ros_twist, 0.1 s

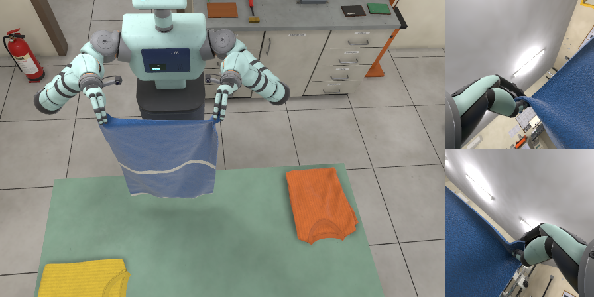R 510 -149 1540, 86 21 -47, 46 12 88, 0, tips 14 38 102, 17 48 105, 6 48 104. L 513 165 1541, 85 -24 -47, -45 13 -88, 0, tips 14 -38 102, 19 -51 106, 3 -44 103. Base. Camera 1031 84 2289, -48 10 -87, 9 99 6

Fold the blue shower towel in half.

right_twist: {linear: {x: -0.001, y: 0.007, z: 0.001}, angular: {x: 0.00, y: 0.00, z: 0.00}}
right_gripper: {position: 0.000}
right_thumb: {thumb_x: 0.000, thumb_y: 0.000, thumb_z: 0.000}
right_index: {index_x: 0.000, index_y: 0.000, index_z: 0.000}
right_middle: {middle_x: 0.000, middle_y: 0.000, middle_z: 0.000}
left_twist: {linear: {x: -0.001, y: 0.007, z: 0.000}, angular: {x: 0.00, y: 0.00, z: 0.00}}
left_gripper: {position: 0.000}
left_thumb: {thumb_x: 0.000, thumb_y: 0.000, thumb_z: 0.000}
left_index: {index_x: 0.000, index_y: 0.000, index_z: 0.000}
left_middle: {middle_x: 0.000, middle_y: 0.000, middle_z: 0.000}
cmd_vel: {linear: {x: -0.029, y: 0.131}, angular: {z: -0.01}}
